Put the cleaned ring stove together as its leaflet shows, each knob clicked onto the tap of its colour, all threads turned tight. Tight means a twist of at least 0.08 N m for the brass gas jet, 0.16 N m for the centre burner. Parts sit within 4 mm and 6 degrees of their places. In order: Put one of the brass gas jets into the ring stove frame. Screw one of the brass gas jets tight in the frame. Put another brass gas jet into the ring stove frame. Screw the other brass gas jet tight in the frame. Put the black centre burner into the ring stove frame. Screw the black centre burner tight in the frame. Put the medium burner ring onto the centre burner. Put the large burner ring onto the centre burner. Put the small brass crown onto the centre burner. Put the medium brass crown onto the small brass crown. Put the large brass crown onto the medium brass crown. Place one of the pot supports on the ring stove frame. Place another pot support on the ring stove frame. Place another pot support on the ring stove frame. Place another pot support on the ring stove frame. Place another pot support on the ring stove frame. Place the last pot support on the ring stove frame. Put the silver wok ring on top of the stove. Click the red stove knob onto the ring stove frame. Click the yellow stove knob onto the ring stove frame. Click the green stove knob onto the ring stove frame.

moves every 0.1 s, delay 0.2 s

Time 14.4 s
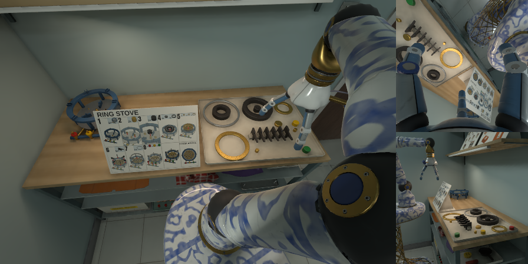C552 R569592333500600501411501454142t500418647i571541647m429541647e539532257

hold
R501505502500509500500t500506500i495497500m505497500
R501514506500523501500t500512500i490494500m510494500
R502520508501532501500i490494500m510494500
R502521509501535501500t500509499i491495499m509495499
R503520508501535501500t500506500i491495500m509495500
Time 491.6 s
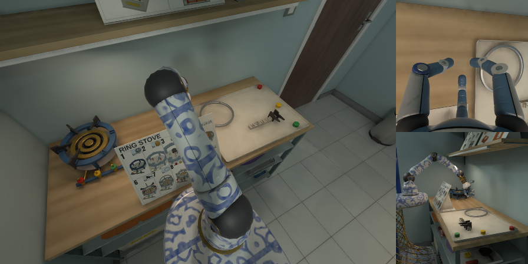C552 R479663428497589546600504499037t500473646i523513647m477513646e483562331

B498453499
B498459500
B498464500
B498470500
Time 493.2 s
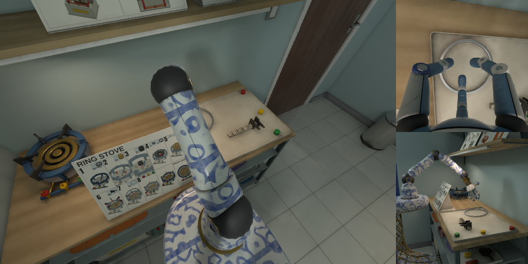C552 R488663427497590544600503502037t500473646i523513647m477513646e489560333

R555502494496493498500
R557502494495493499500
R557502494495493499500
R557502494495493499500
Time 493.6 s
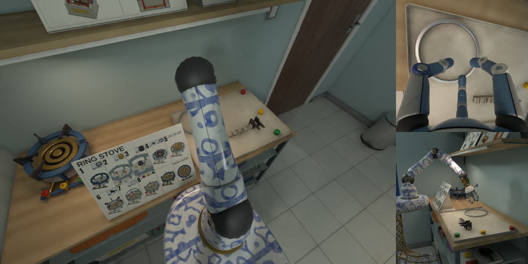C552 R511664424495592539599500512037t500473646i523513647m477513646e505557336

R557502494496493498500
R557502494496493498500
R558502494496493499500
R557502494495492499500
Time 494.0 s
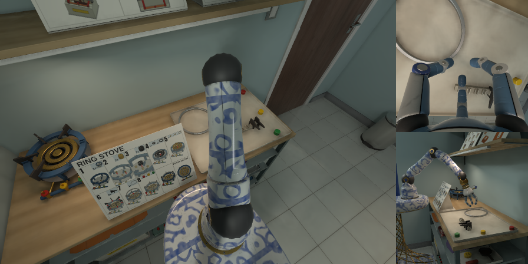C552 R535665422494594532597499522037t500473646i523513647m477513646e519557339

R557503494496492499500
R557503494496493499500
R556503495496493499500
R553503495496493499500
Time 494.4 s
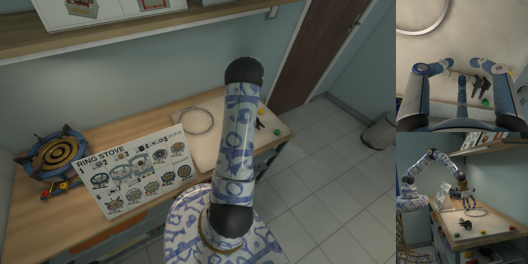C552 R558667419492596526594499533037t500473646i523513647m477513646e534562342

R549505495497494499500
R541506496498495499500
R532508497498495499500
R519510498
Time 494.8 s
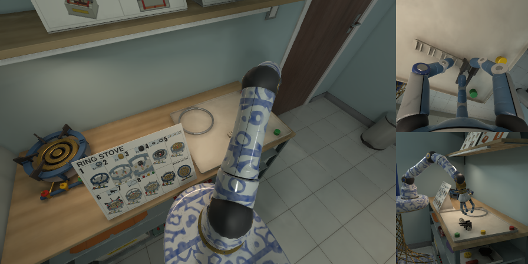C552 R579669417491598520591500541037t500473646i523513647m477513646e545569344

R508511499499499500500
R502508499
hold
hold
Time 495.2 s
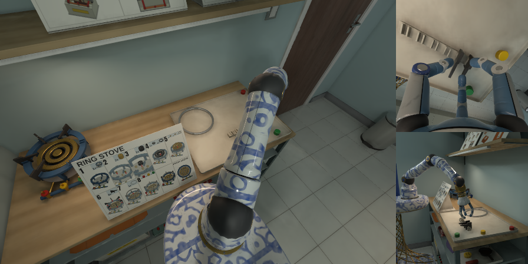C552 R584673416491598518590500544037t500473646i523513647m477513646e549574345

hold
R499507500
R498515500500499500500
R498520500501498500500
R499520500501498500500
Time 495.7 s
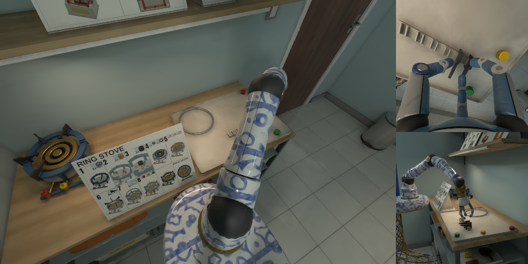C552 R584675416491598518590500544037t500473646i523513647m477513646e549575346

R499518499500498500500
R499514500
R500508500
hold
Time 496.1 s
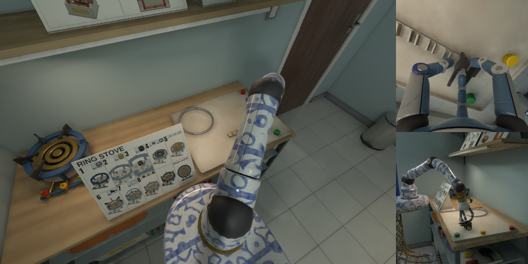C552 R583683416490598518588500547037t500473646i523513647m477513646e551579347

hold
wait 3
R500499500
hold
hold
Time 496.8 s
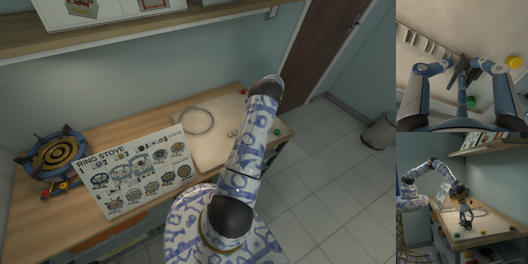C552 R583684416490598518588500547037t500473646i523513647m477513646e551580347

hold
Rt500504500i496498500m504497500
R500501500
Rt500504500i496498500
R500501500t500504500i495498500m504498500
R500501500t500504500i496498500m504498500
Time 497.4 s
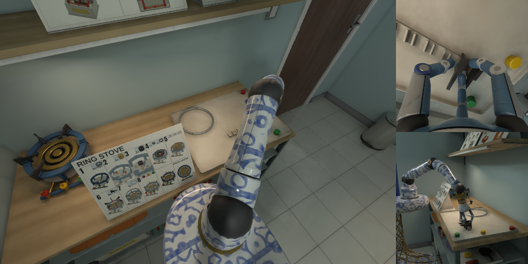C552 R583684416490598518588500547029t500477646i519511647m481511646e551580348

Rt500504500i496497500m504498500
R500501500t500504500i496497500m504498500
Rt500504500i496497500m504498500
R500501499t500504500i495497500m504497500
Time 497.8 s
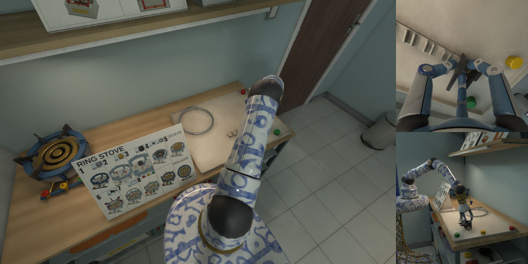C552 R583685416490598518588500547020t500482646i515509647m485509647e551580348

R500501499t500504500i495497500m504497500
R500501500t500504500i499500499m504497500
Rt500499500i500500499m505497500
Rt500499500m505497500
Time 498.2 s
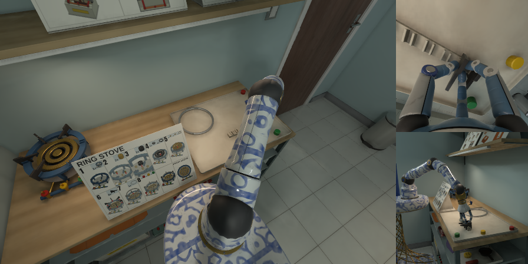C552 R583685416490598518588500547011t500485647i511507647m489507647e551580348

Rt500505498i494496497m505496497
Rt500514494i485491492m512492491
Rt500520489i478487485m519487484
Rt500520489i481487486m518486485
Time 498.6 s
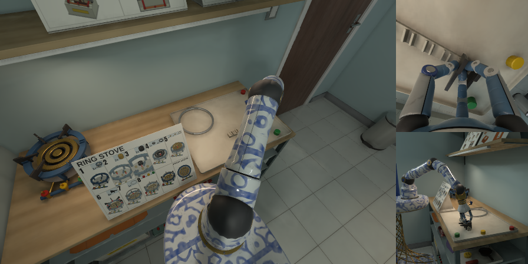C552 R583685416490598518588500547006t500486647i508506645m494506646e551580348

Rt500520489i481487486
Rm519487485
Rt500519490
hold
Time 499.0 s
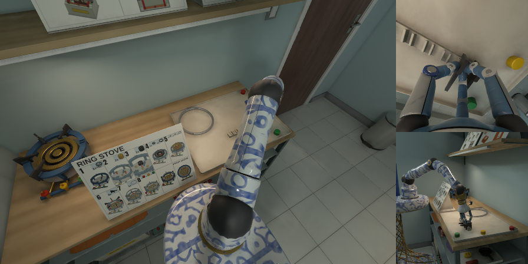C552 R583685416490598518588500547003t500487646i505506644m494505645e551580348

hold
R500496500t500519489
R500493500
R500490499
